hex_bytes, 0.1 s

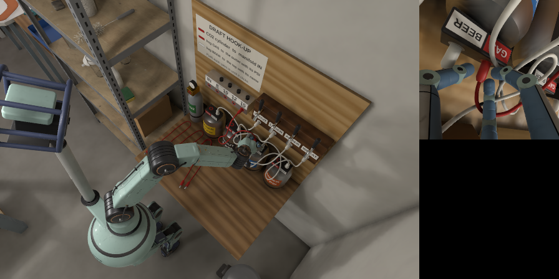R 221 1191 666, 37 61 70, -86 -5 50, 21, tips 0 -32 145, 12 5 147, -8 5 147. Base. Camera 1444, 0 87 49, 100 0 0

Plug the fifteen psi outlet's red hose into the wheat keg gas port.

8167FE6D2800800800D4C8007F08077907EF7E9800800800800800800
